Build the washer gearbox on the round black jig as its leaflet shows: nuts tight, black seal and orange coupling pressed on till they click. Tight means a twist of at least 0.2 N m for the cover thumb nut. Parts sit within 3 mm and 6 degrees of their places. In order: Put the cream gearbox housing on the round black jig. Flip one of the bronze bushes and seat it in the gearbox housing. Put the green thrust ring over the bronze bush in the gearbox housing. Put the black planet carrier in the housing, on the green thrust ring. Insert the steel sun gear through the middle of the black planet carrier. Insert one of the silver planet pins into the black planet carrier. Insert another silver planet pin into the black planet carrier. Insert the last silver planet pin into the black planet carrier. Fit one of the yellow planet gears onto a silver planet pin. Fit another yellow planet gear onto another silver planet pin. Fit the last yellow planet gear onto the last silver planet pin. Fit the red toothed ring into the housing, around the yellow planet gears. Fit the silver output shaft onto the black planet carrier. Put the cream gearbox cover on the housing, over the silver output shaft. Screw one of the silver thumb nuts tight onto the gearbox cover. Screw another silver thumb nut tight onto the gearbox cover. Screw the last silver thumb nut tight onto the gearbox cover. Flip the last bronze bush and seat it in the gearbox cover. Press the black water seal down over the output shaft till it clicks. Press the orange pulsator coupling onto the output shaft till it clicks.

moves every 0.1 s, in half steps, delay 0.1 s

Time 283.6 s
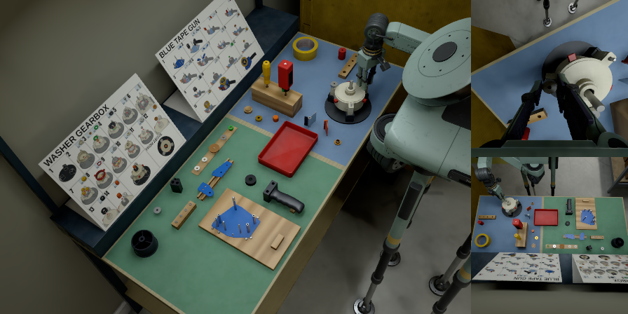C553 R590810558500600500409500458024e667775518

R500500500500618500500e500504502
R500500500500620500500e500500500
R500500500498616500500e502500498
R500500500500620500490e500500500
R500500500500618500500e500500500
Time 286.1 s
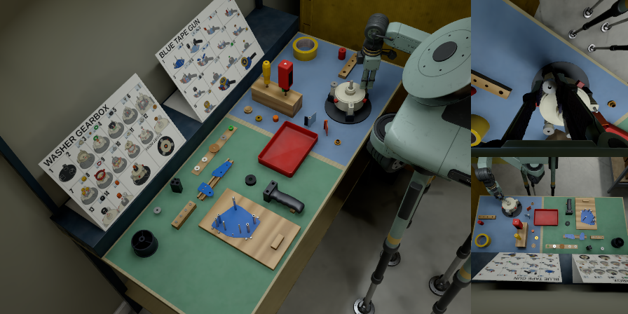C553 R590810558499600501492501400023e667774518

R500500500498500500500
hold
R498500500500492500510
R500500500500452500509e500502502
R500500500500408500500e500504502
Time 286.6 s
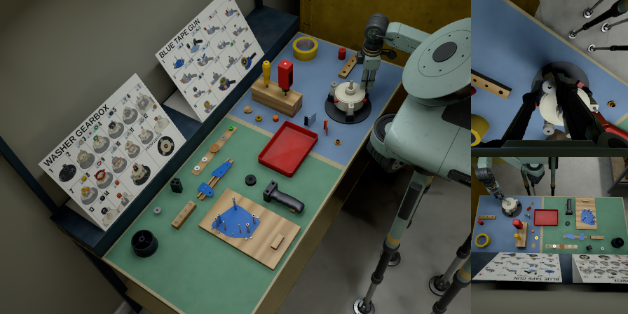C553 R590810558499600501499501400025e667775518

R500500500500388500500e500500500
R500500500500380500500e500502502
R500500500500382500500e500496498
R500500500502382500500e498498500
R500500500502382500500e500502502
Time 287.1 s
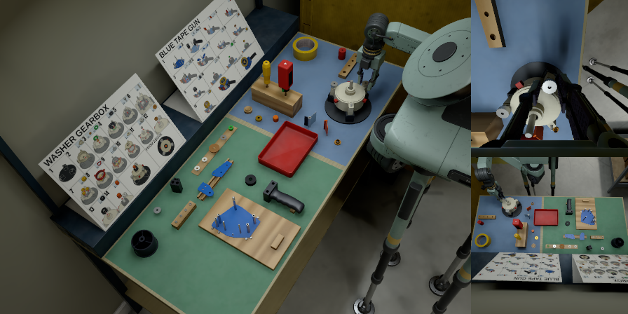C553 R590810558499600500586500448032e667775519

R500500498502382500500e500502500
R500500500502382500500e500500500
R500500500500384500500e500498500
R500500500500382500500e498496500
R500500500502382500500e500500498
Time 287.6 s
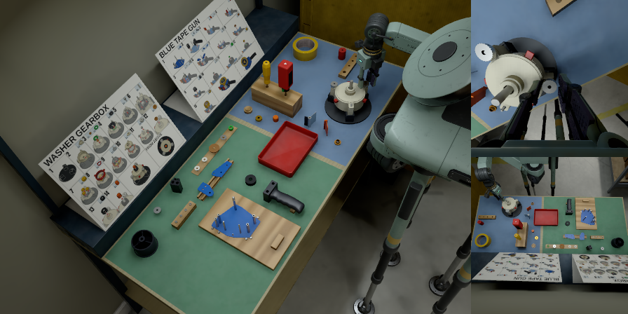C553 R590810558499600500586501551032e667775519

R500500500502380500500e500500500
R500500500502382500500e500500500
R500500500500380500500e500500500
R500500500500382500500e500500500
R500500500502382500500e500498498
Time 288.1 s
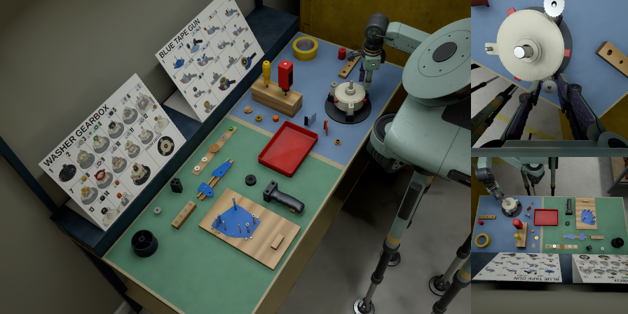C553 R590810558499600500493500600032e667775519

R500500500502382500500e500498498
R500500500502382500500e500500500
R500500500500384500500e500498500
R500500500500384500500e500498500
R500500500502382500500e500504502
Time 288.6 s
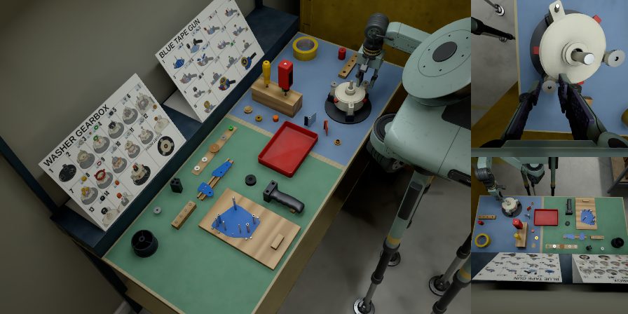C553 R590810558499600500408499540032e667775518

R500500500502382500500e500500500
R500500500502380500500e500500500
R500500500502384498500e498514510
R500500500502392498500e499510508
R500500500500430500500e500496498
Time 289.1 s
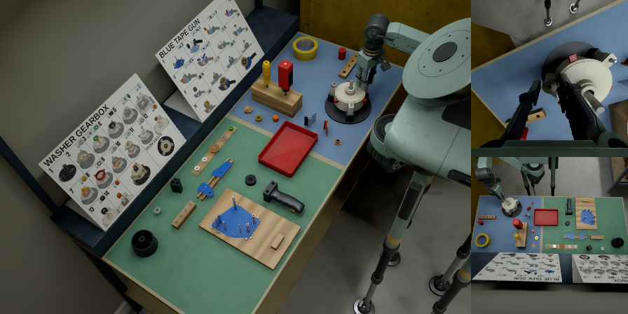C553 R590810558499600500422500437032e667776519

R500500500500476500500
hold
R500500500500500500500
R500500500500508500484
R500500500500550500500e499490494
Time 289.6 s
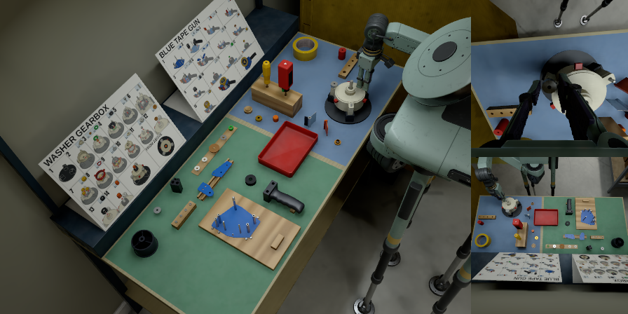C553 R590810558499600500437500423032e667776519

R500500500498592500500e498494498
R500500498498612500500e500500500
R500500498498618500500e502500498
R500500498500618500500e500502500
R500500500500618500490e500500500
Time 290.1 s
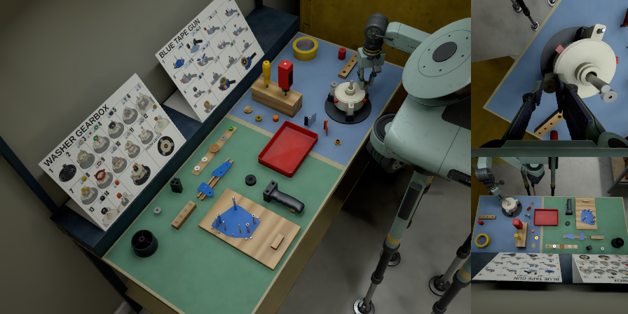C553 R590810558500600500400500501023e667775518

R500500500498618502500e500504502
R500500500498620502500e500502500
R498500500500616500500e500500500
R498500500500620500500e500500500
R500500500500618500500e500502502
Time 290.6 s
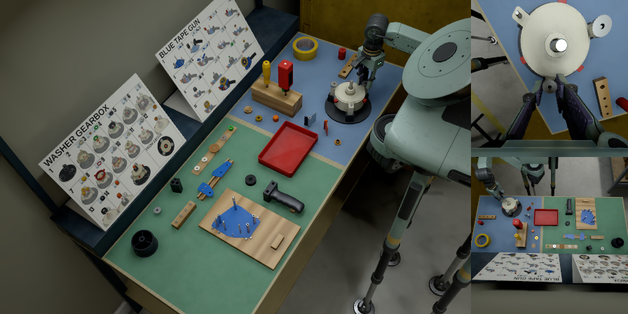C553 R590810558500600500455500589023e667775518

R500500500498618500500e500502502
R500500500498618500500e500498500
R500500500498618500500e500502502
R500500500498620500500e500498500
R500500500498618500500e500498500
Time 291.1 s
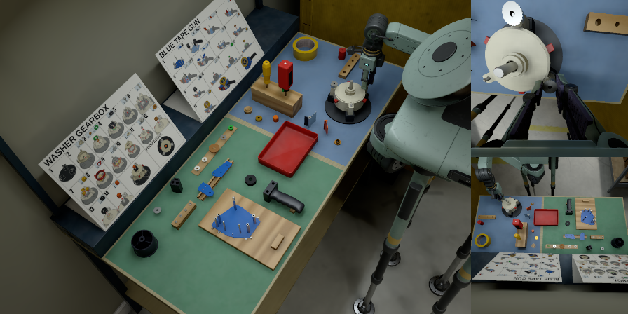C553 R590810558500600500559500581023e667775519

R500500500498616502500e500502500
R500500500500618500500e500500500
R500500500500620500500e500500500
R502500500500618500500e500500500
R502500500498620500500e500504502
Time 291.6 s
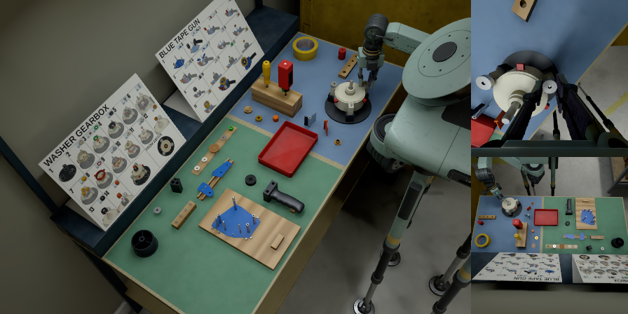C553 R590810558500600500599501485023e667775519

R502500500498612500500e500500500
R502500500500588500500e500500500
R502500500500556500500e500502502
R502500500500542500500
R502500500500538500500e498496498
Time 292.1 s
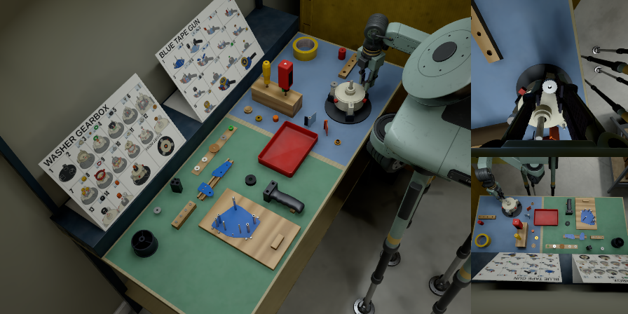C553 R590810558499600500559501419023e667776519

R500500500500540500500e500500500
R500500498500546500500e500504502
R500500498500572500500e498500502
R500500498498592498500e499504504
R500500498500566498500
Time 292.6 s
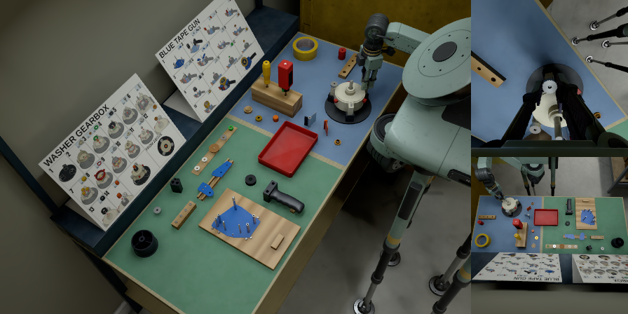C553 R590810558499600500511500401023e667776519

R500500498500526500500e500504502
hold
hold
R500500498500450500510e499488494
R500500498500400500509e501490494
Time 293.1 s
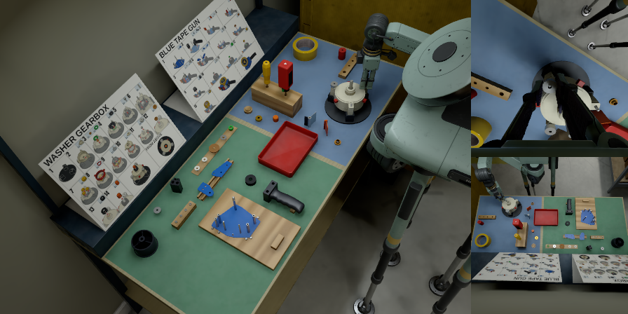C553 R590810558499600500494500400023e667776519

R500500498502382500500e500500500
R500502500502380500500e500502500
R500502500502380500500e500500498
R500500500502382500500e498498500
R500498500502382500500e500500500
